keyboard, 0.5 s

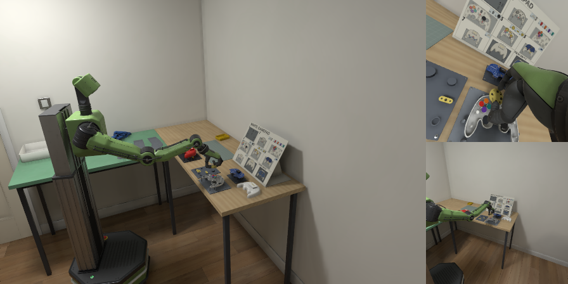R -26 805 1541, 0 100 0, 97 0 23, 18, tips 17 23 106, 17 68 108, 6 43 70, -10 41 63. Base. Camera 892, -2 38 92, 100 4 0

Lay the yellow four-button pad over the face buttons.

> f37 s3 k1 q1 x2
